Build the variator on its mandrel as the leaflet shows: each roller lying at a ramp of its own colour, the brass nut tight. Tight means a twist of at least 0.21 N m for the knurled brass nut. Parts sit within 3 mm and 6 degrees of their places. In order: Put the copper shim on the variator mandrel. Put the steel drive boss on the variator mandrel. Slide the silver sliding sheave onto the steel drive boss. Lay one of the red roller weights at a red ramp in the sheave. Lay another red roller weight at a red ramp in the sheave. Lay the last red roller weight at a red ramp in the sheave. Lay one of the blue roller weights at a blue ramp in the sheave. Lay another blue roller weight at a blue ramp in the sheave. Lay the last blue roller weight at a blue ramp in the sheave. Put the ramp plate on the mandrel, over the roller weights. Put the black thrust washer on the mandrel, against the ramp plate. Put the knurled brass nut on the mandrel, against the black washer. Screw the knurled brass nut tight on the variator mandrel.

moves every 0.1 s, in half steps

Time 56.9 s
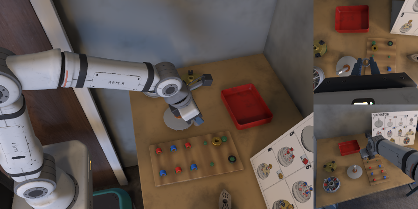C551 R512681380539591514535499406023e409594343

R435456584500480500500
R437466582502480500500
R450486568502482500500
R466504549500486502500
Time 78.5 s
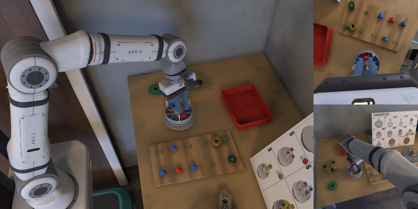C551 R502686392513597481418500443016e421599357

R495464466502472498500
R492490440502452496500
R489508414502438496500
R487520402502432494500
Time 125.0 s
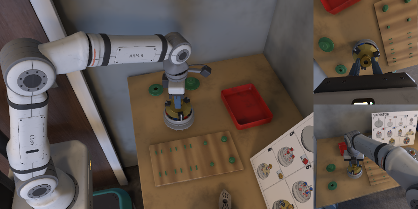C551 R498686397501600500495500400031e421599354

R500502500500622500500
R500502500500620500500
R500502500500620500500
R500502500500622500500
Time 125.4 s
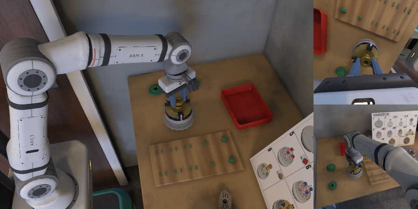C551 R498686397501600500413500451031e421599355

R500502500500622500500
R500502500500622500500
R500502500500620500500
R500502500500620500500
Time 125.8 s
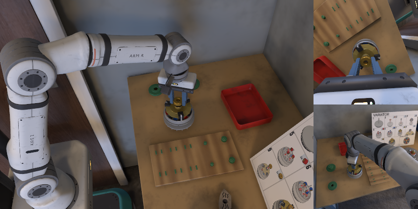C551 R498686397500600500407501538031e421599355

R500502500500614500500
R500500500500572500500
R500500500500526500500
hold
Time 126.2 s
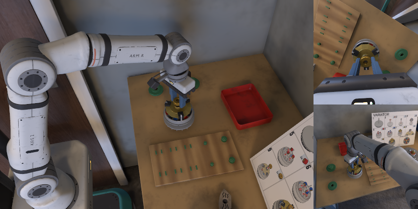C551 R498686397500600500432501573031e421599355

hold
R500502500500500500514
R500502500500500500505
hold
hold
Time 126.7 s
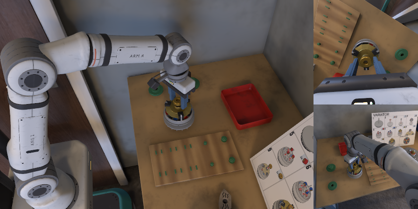C551 R498686398500600499432501573044e421599355

hold
hold
R500498500500492500500
R500498500500452500500
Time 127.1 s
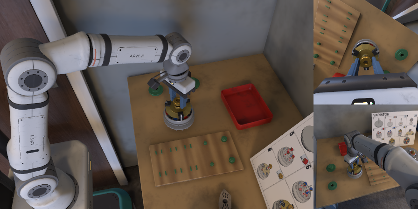C551 R498686397500600499430501572036e421599355

R500500500500406500500
R500500500500384500500
R500500498500382500500
R500500498500382500500
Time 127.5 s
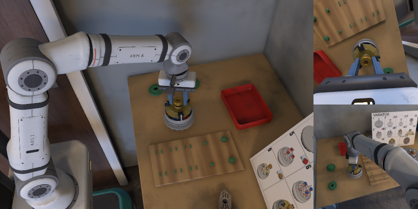C551 R498686397501600499400501503036e421599355

R500500500500380500500
R500500500500380500500
R500498500500380500500
R500498500500380500500
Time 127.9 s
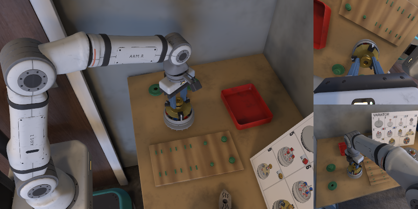C551 R498686397501600500435500424036e421599354

R500500500500380500500
R500500500500382500500
R500500500500382500500
R500500500500380500500
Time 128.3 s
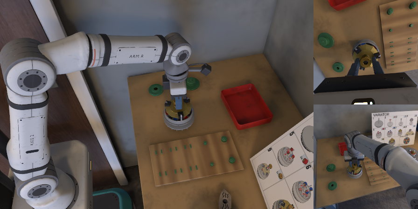C551 R498686397501600500517500401036e421599354

R500500500500380500500
R500500500500380500500
R498498500500380500500
R498500500498380500500
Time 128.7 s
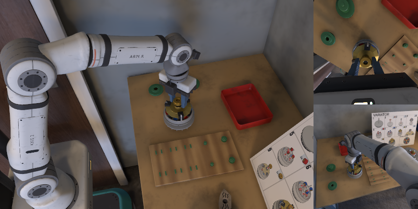C551 R498686397500600500587500451036e421599354

R500500500500382500500
R500500500500382500500
R500498498500380500500
R500500500500380500500
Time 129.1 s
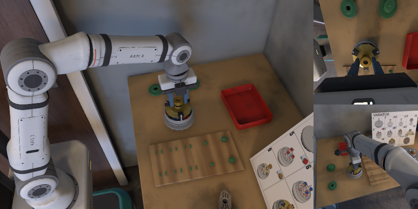C551 R498686397500600500593500537036e421599355

R500500500500380500500
R500500500500380498500
R498498500500382500500
R500500500500382500500
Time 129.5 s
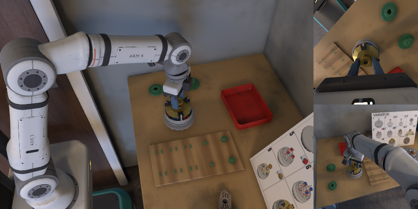C551 R498686397500600499530501595036e421599355

R500500500502388500500
R500500500500430500500
R500498500500474500500
R500500500
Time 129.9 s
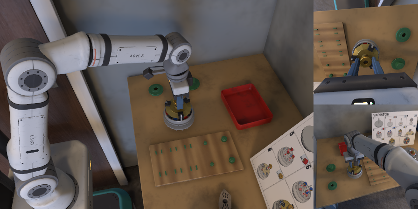C551 R498686398500600499477501597036e421599355

hold
hold
hold
R500500500500500500464
hold
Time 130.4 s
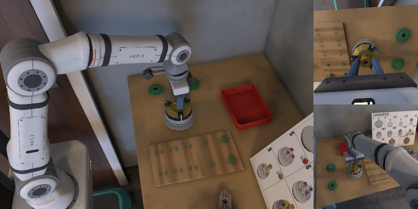C551 R498686397500600500477500597036e421599355

hold
hold
hold
hold
R500500500500526500500
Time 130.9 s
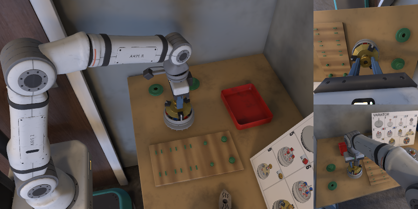C551 R498686397500600500477500597031e421599355

R500500500500574500500
R500500500500608500500
R500500500500618500500
R500500500500620500500
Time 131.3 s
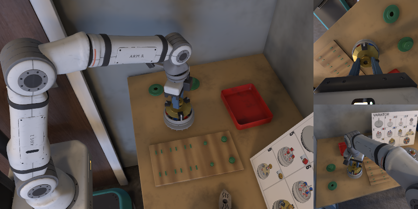C551 R498686397500600500534500594031e421599355

R500500500500620500500
R500500500500618500500
R500500500500618500500
R500500500500620500500
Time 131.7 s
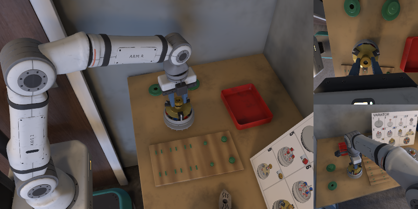C551 R498686397501600500597499523031e421599354

R500500500500620500500
R500500500500620500500
R500500500500620500500
R500500500500620500500
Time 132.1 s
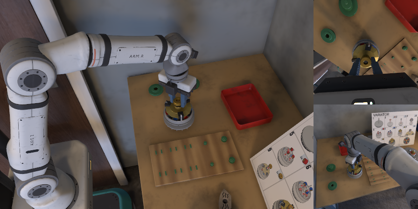C551 R498686397501600500579499439031e421599355

R500500500500620500500
R500500500500620500500
R500500500500620500500
R500500500500618500500
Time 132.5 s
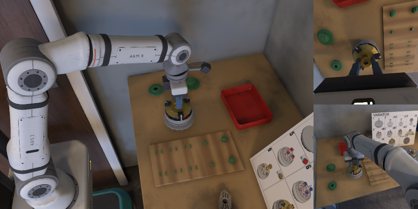C551 R498686397501600499514499401031e421599355

R500500500500618500500
R500500500500620500500
R500500500500620500500
R500500500500620500500
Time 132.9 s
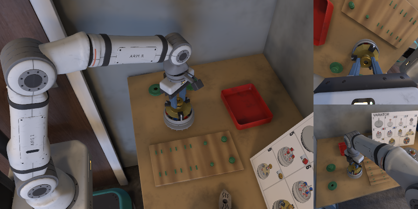C551 R498686397500600499432500427031e421599355

R500500500500620500500
R500500500500620500500
R500500500500620500500
R500500500500620500500
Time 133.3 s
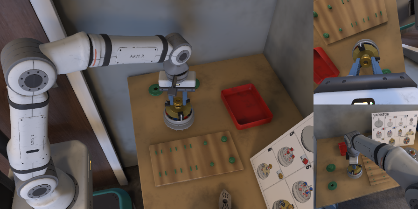C551 R498686397500600499400500506031e421599355

R500500500500620500500
R500500500500592500500
R500500500500546500500
hold
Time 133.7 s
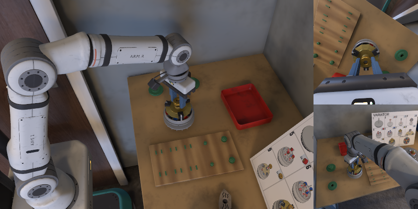C551 R498686397500600500431500573031e421599355

hold
R500500500500500500515
R500500500500500500505
hold
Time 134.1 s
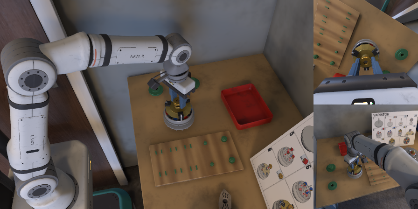C551 R498686397500600500432500573036e421599355

hold
R500498500500492500500
R500498500500450500500
R500500500500406500500
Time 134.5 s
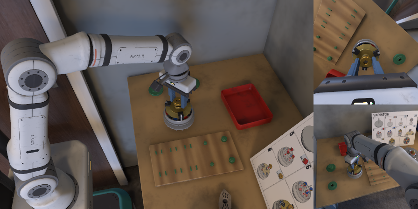C551 R498686397500600499416500554036e421599355

R500500500500386500500
R500500498500382500500
R500500498500380500500
R500500500500380500500
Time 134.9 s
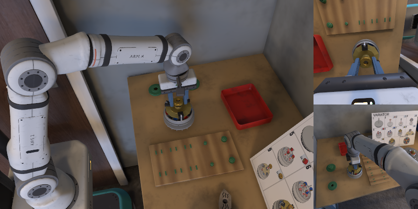C551 R498686397501600499405500470036e421599355

R500500500500380500500
R500498500500380500500
R500498500500380500500
R500500500500380500500
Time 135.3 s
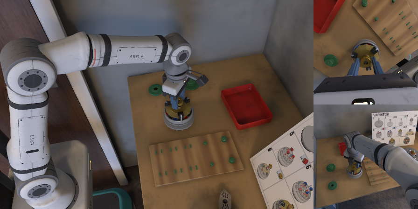C551 R498686397501600500463500407036e421599355

R500500500500382500500
R500500500500382500500
R500500500500380500500
R500500500500380500500
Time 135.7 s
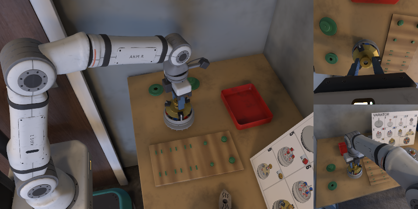C551 R498686397501600500549500413036e421599354

R500498500500380500500
R498498500500380500500
R498500500500382500500
R500500500500382500500
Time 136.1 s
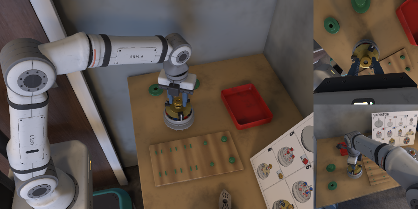C551 R498686397500600500598500482036e421599354

R500500500500380500500
R500500500500380500500
R500500500500380498500
R500500500500380498500
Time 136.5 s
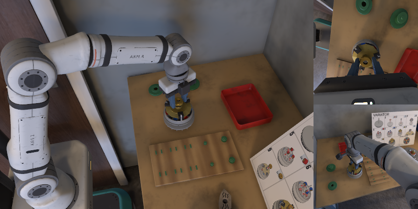C551 R498686397500600500576500565036e421599355

R500500500500380500500
R500500500500382500500
R500500500500382500500
R498498498500388500500
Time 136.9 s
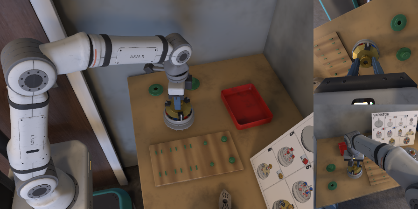C551 R498686397500600500498500600036e421599355

R500498500500430500500
R500500500500474500500
hold
hold
R500500500500502500464
